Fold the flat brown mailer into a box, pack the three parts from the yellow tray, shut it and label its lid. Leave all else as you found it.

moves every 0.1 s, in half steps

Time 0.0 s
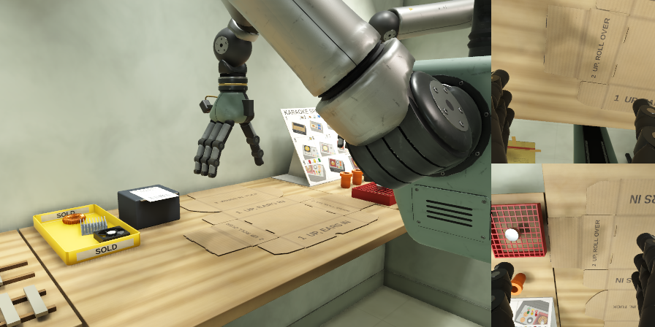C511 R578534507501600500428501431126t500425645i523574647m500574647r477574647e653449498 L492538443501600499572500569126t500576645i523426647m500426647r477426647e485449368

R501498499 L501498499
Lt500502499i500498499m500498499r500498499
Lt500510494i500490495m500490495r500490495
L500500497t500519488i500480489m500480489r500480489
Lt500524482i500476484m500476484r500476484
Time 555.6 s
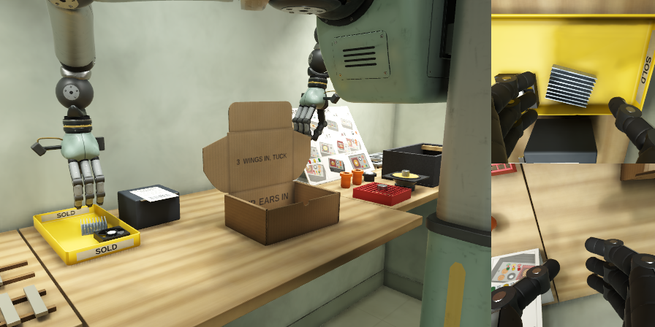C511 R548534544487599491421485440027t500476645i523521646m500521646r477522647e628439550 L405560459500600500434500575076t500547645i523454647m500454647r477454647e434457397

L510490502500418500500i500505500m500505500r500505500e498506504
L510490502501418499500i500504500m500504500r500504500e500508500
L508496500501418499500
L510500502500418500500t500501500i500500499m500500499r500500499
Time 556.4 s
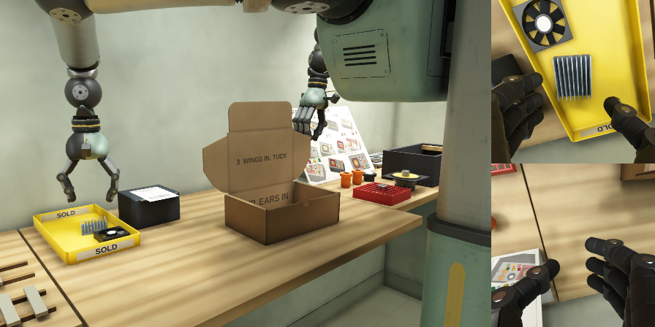C511 R548534544487599491421485440027t500476645i523521646m500521646r477522647e628439550 L409560461500600500407500464065t500543645i523460646m500460646r477460646e434462396

hold
Lr500499500
hold
L500496497500506500500t500502500i500499500m500498500r500498500
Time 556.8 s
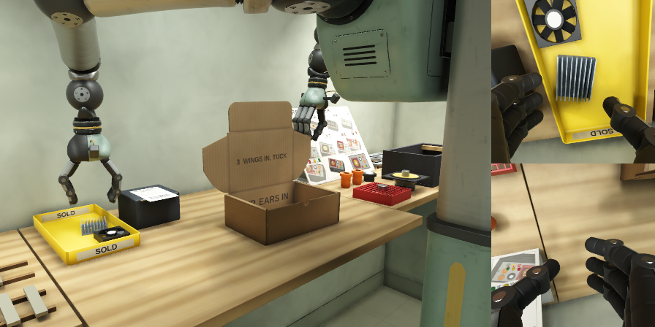C511 R548534544487599491421485440027t500476645i523521646m500521646r477522647e628439550 L409561461500600500410500457065t500542645i523459646m500460646r477460646e434463397

L499492496500534500500t500505500i500495500m500495500r500495500
L496488496500566500500t500508500i500492500m500492500r500492500e501484504
L494486497500582500500e500478508
Re494498500 L494486497501584501500i500496500e500482508
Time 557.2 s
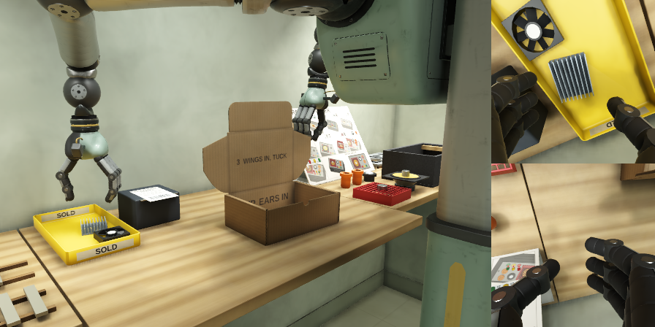C511 R548534544487599491421484440027t500476645i523521646m500521646r477522647e628440550 L408559460500600500400500496077t500548645i523453647m500453647r477453647e434460397

L494490497500584500500e501486510
L493494495500582500500
L493502493499584501500
L490502495500584503500
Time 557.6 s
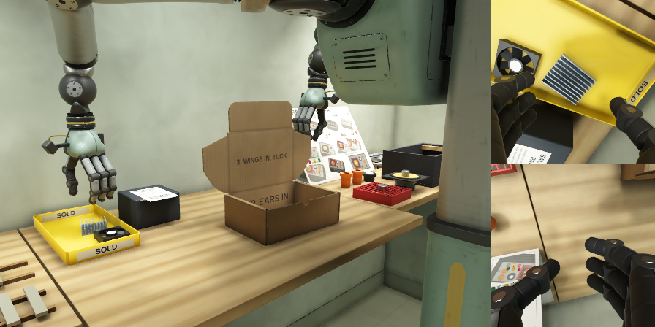C511 R548534544487599491421485440027t500476645i523521646m500521646r477522647e628439550 L406558460500600500417500556080t500550645i523452647m500452646r477452646e434457397

L490510495500584500500
L490514495500580500500
L496508496500548500500
L500502497500516500500
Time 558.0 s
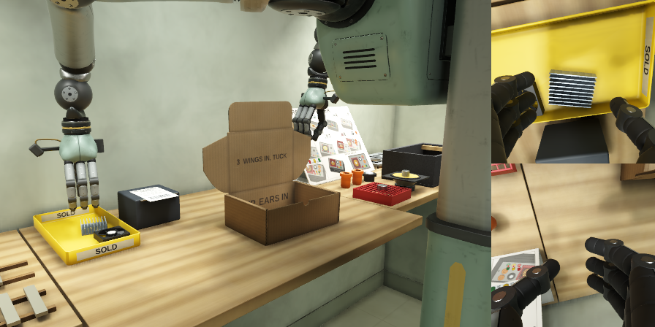C511 R548534544487599491421485440027t500476645i523521646m500521646r477522647e628439550 L404561459501600500456500590080t500550645i523452647m500452646r477452646e434456399

hold
hold
L506492500501464501500t500497500i500502500m500502500r500502500
L508486500501430501500i500501500
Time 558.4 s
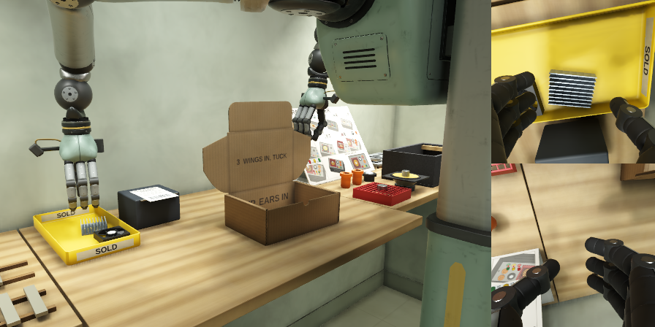C511 R548534544487599491421485440027t500476645i523521646m500521646r477522647e628439550 L404560459500600500448500585080t500549645i523452647m500452646r477452646e434457398

L508486500500418500500t500490499i500505500m500505500r500505500
L508488500501418499500t500499500i500502500m500502500r500502500
L510492502501418499500t500494500i500504500m500504500r500504500
L508496500500414500500t500503500i500501500m500500501r500500501
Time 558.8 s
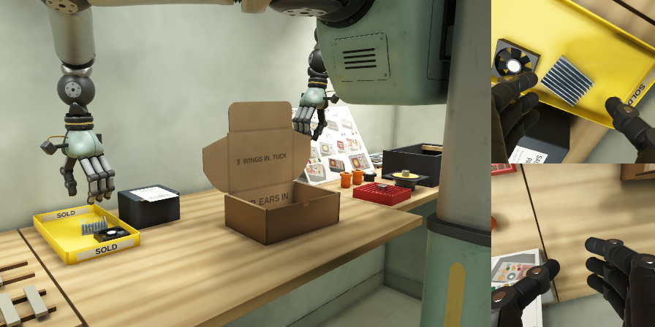C511 R548534544487599491421484440027t500476645i523521646m500521646r477522647e628439550 L406558459500600500408500539072t500544645i523455647m500455646r477455646e434459396

L508500503500416500500i500499500m500499500r500499500
L511504503500416500500t500503500i500499500m500499500r500499500e498512510
L511508503501416499500e499498511
L511512503501422499500e499502511
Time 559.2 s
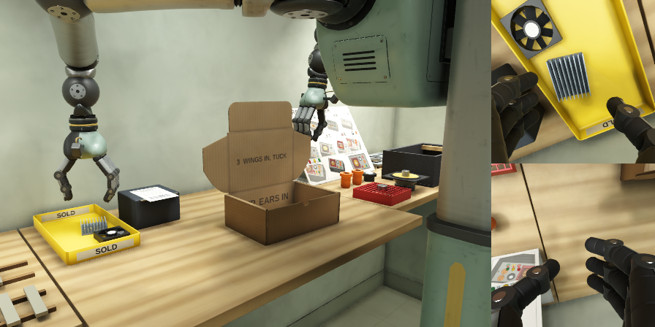C511 R548534544487599491421485440027t500476645i523521646m500521646r477522647e628440550 L407560460500600500402500478074t500546645i523455647m500455647r477455647e434461396

L507508502500450500500e501502513
L506506497500482500500
hold
hold
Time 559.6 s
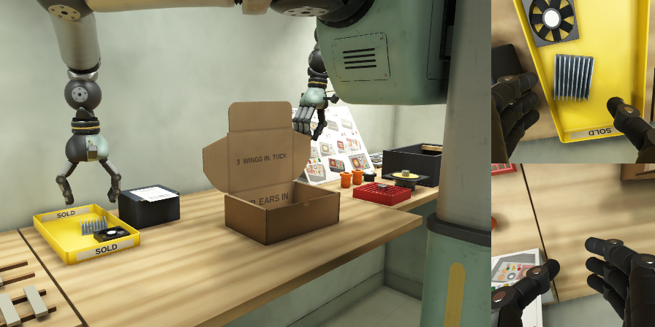C511 R548534544487599491421485440027t500476645i523521646m500521646r477522647e628439550 L408561461500600500410500457074t500546645i523455647m500455647r477455647e434461397

L500492497500536500500t500502500i500498500m500498500r500498500
L496486496500570500500t500504500i500496500m500497500r500497500
L494484497499582501500m500497500r500497500
L494488497499582501500i500498500
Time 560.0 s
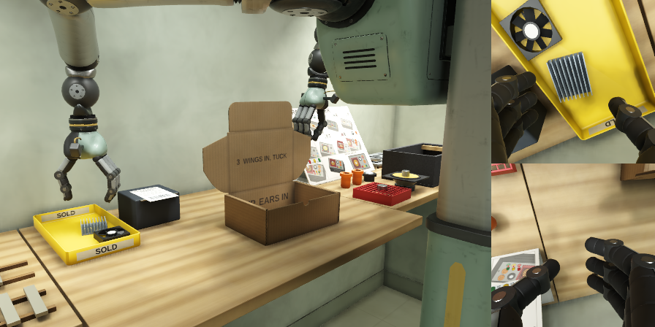C511 R548534544487599491421485440027t500476645i523521646m500521646r477522647e628439550 L407559460500600500400500497078t500549645i523452647m500453647r477453647e434459397

L497492497500584500500
L496494496500584500500
L493498495499584501500e499484511
L493504495500584500500e502484517
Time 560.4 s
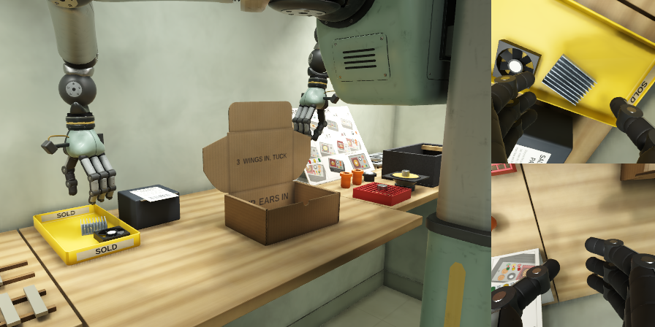C511 R548534544487599491421485440027t500476645i523521646m500521646r477522647e628439550 L406558460500600500417500556080t500550645i523452647m500452647r477452647e434456397

L493510495500584500500
L494512497501578501500
L497508497501548501500
L500502497500518500500
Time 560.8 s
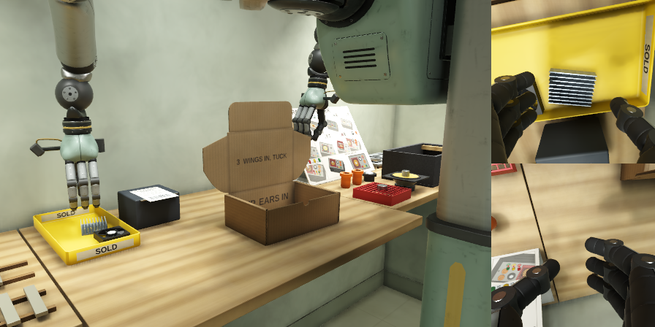C511 R548534544487599491421485440027t500476645i523521646m500521646r477522647e628439550 L404561459500600500456500590080t500550645i523452647m500452647r477452647e434454399

hold
hold
L506492500500464500500t500497500i500502500m500502500r500502500
L508486500500430500500t500494500i500505500m500505500r500505500
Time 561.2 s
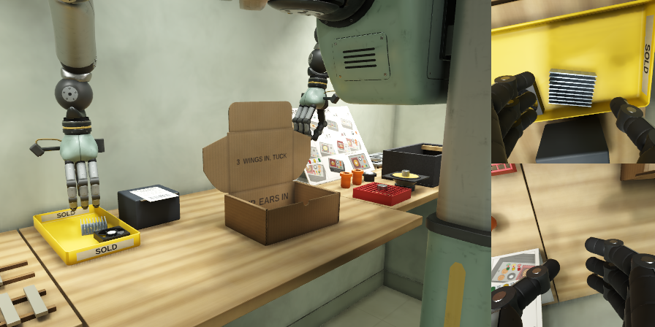C511 R548534544487599491421485440027t500476645i523521646m500521646r477522647e628439550 L405560459500600500449500586080t500550645i523452647m500452647r477452647e434454399

L510486499500416500500
L509490498500416500500i500505500m500505500r500505500
L510492499500416500500i500504500m500504500r500504500
L510496499500416500500e497508500
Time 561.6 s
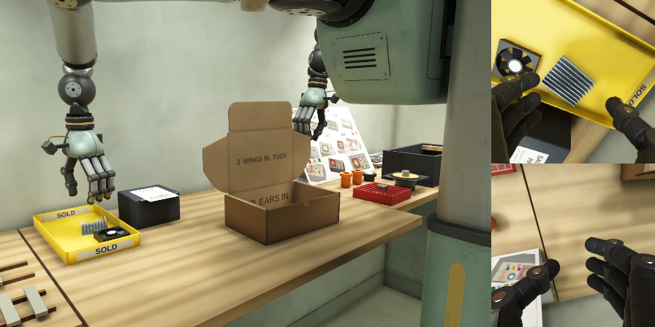C511 R548534544487599491421485440027t500476645i523521646m500521646r477522647e628439550 L406558459500600500408500539069t500545645i523458647m500458647r477458647e434457397

L511500501500416500500i500501500m500501500r500501500e497508500
L513504499500416500500t500494500i500503500m500503500r500503500e500512503
L513508499500416500500t500499500i500501500m500501500r500501500
L513510502501422499500t500498500i500502500m500502500r500502500
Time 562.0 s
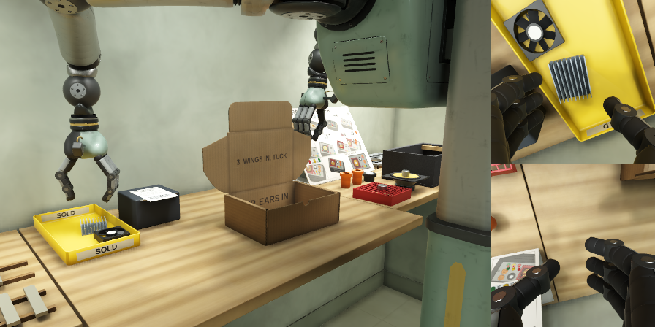C511 R548534544487599491421484440027t500476645i523521646m500521646r477522647e628440550 L408559460500600500403500477064t500542645i523460647m500460647r477460647e434459396

L510510499501452499500i500499500m500499500r500499500
hold
hold
hold
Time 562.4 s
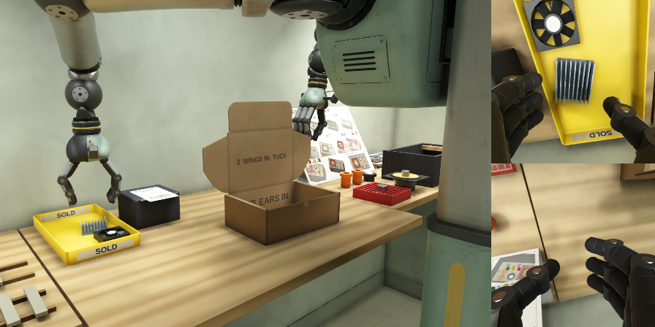C511 R548534544487599491421485440027t500476645i523521646m500521646r477522647e628440550 L409561460500600500410500457065t500542645i523459647m500460647r477460647e434461395

L499492499500534500500t500503500i500497500m500496500r500496500
L494488497499568501500t500507500i500493500m500493500r500493500
L493486498499582501500t500508500i500493500m500493500r500493500
L494490497500582500500m500495500r500495500
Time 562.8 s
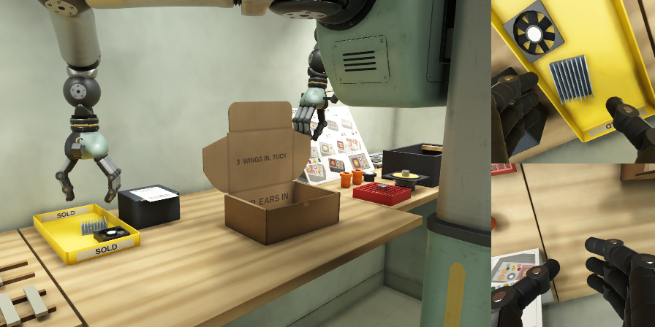C511 R548534544487599491421485440027t500476645i523521646m500521646r477522647e628440550 L408559459500600500400500495075t500547645i523454647m500454647r477454647e434459396

L493492498500584500500e499484511
L494494497500582500500e501482513
L493498498501582501500
L492504497501582501500
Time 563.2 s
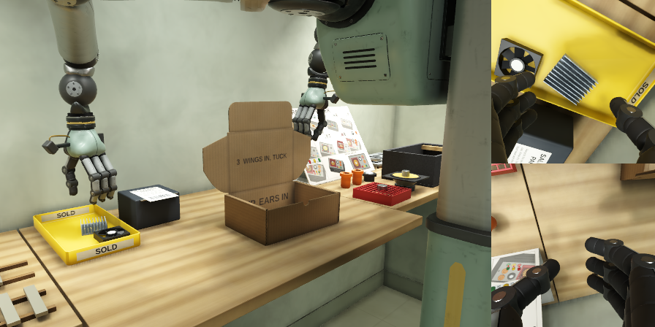C511 R548534544487599491421485440027t500476645i523521646m500521646r477522647e628440550 L407558459501600500412500548080t500550645i523452647m500452647r477452647e434456397

L489510497499582501500
L489512497499578501500
L496508498500548500500
L499502499501518501500
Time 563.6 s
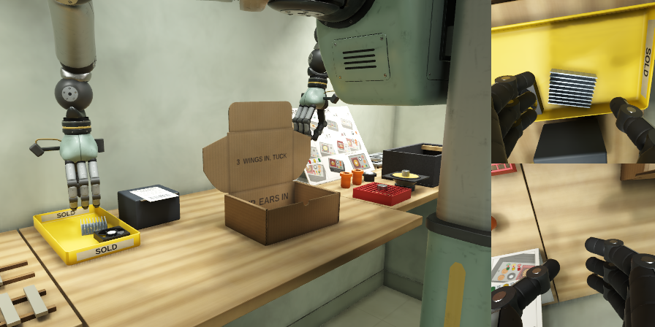C511 R548534544487599491421485440027t500476645i523521646m500521646r477522647e628440550 L404561459500600500453500588080t500550645i523452647m500452647r477452647e434455399

hold
L503498497500500500500
hold
hold
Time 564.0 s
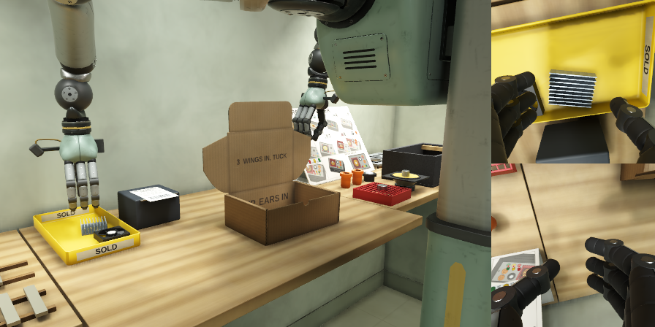C511 R548534544487599491421485440027t500476645i523521646m500521646r477522647e628440550 L404561459500600500455500589080t500550645i523452647m500452647r477452647e434455399

L506492500500464500500t500497500i500502500m500501500r500501500
L508486500500430500500t500496500i500501500e499504499
L510486502500418500500t500490500i500505500m500504500r500504500e499500501
L510488502500416500500t500499500i500502500m500503500r500503500
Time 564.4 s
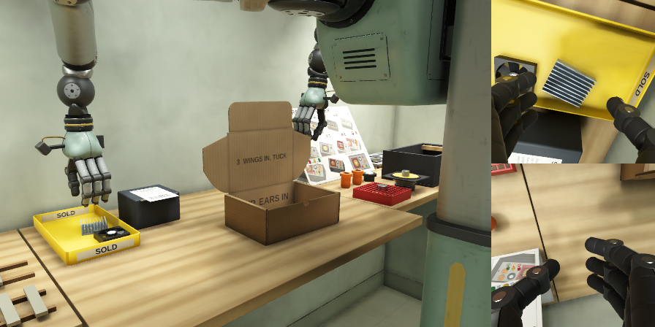C511 R548534544487599491421485440027t500476645i523521646m500521646r477522647e628439550 L405559459500600500418500557073t500545645i523455647m500454647r477454647e434455398

L511492503501416499500t500495500i500504500m500503500r500503500
L510496502501416499500t500503500i500499500m500501500r500501500
L513500502500416500500i500499500
L514504503500414500500i500499500
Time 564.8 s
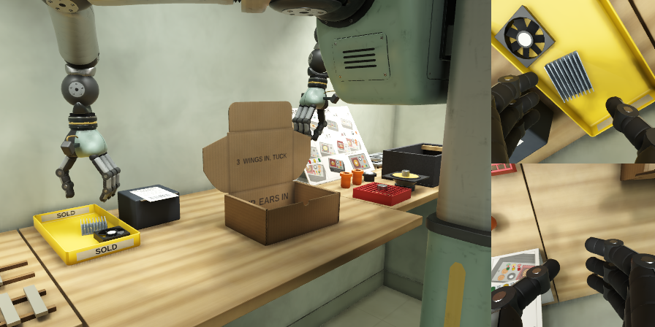C511 R548534544487599491421485440027t500476645i523521646m500521646r477522647e628439550 L408559460500600500400500498073t500546645i523455647m500455647r477455647e434458396

L514510503500416500500
L513514502500422500500
L508508500500452500500
L503502500
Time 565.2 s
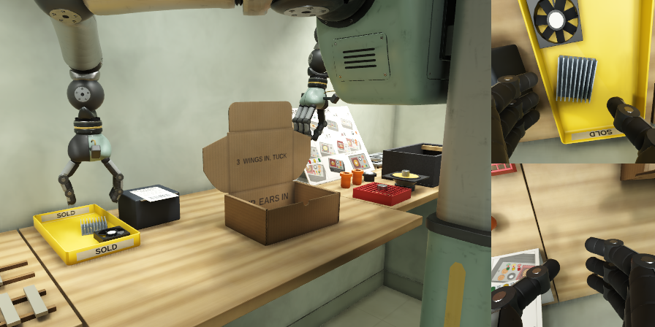C511 R548534544487599491421485440027t500476645i523521646m500521646r477522647e628439550 L409561461500600500411500455074t500546645i523455647m500455647r477455647e434462396

hold
hold
L500492497500536500500t500502500i500498500m500498500r500498500e501484507
L496486496500570500500t500504500i500496500m500496500r500496500
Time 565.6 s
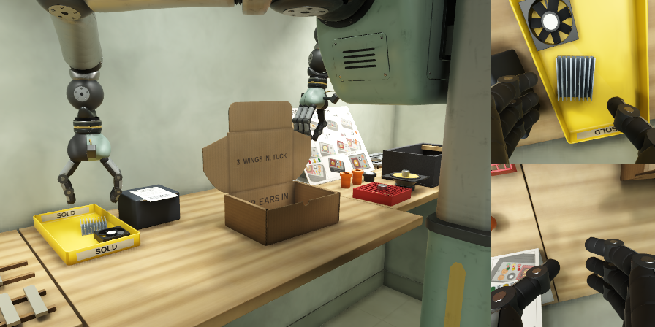C511 R548534544487599491421485440027t500476645i523521646m500521646r477522647e628439550 L409560461500600500404500471075t500547645i523454647m500455647r477455647e434461397

L493484495500584500500
L493488495500584500500i500498500
L493492495500586500500t500501500
L492494497500586500500
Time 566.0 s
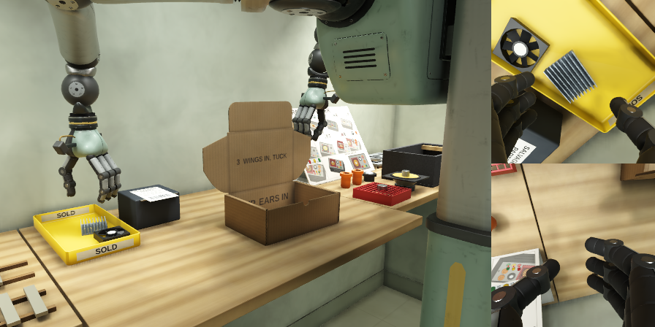C511 R548534544487599491421485440027t500476645i523521646m500521646r477522647e628439550 L407558460500600500405500532080t500550645i523452647m500452647r477452647e434457397

L490500495499586501500
L490504495500586503500
L490508495501586501500e501488510
L490512492500578500500
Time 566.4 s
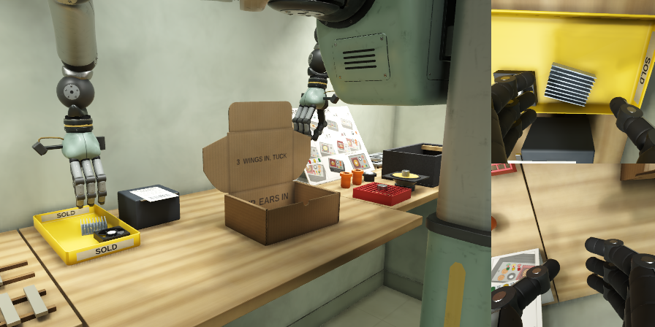C511 R548534544487599491421485440027t500476645i523521646m500521646r477522647e628440550 L405560459500600500444500583080t500550645i523452647m500452647r477452647e434455398

L493508495500550500500
hold
hold
hold
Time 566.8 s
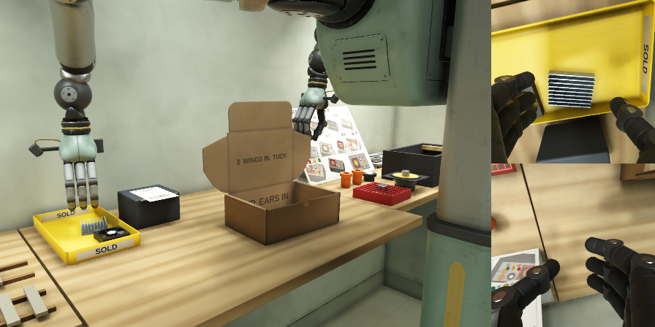C511 R548534544487599491421485440027t500476645i523521646m500521646r477522647e628440550 L404561459500600500456500590080t500550645i523452647m500452647r477452647e434454399

L507492499500464500500t500497500i500503500m500503500r500503500
L510486502500430500500t500493500
L510486502500418500500t500499500i500501500m500501500r500501500
L510490502500416500500t500499500i500501500m500501500r500501500
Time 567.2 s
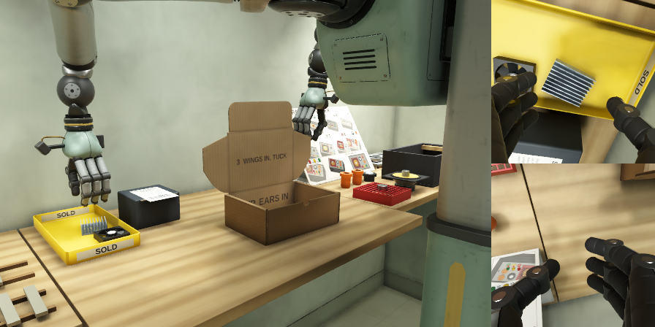C511 R548534544487599491421484440027t500476645i523521646m500521646r477522647e628440550 L405559460500600500419500559075t500546645i523454647m500454647r477454647e434456398

L510492502500416500500t500490499i500506500m500506500r500506500
L510494502500416500500t500501500i500501500m500501500r500501500e498508504
L511498503501416499500t500497500i500503500m500503500r500503500e498508504
L514504503501418499500t500504500i500498500m500498500r500498500e501512504
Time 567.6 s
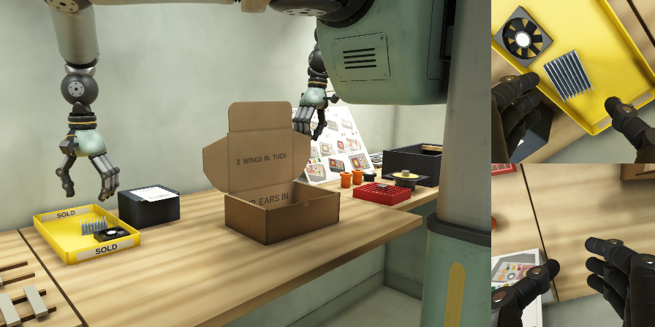C511 R548534544487599491421485440027t500476645i523521646m500521646r477522647e628439550 L407558460500600500400500500070t500544645i523457647m500457647r477457647e434458397

L515512502500418500500
L513514502500424500500
L508510500500452500500
hold
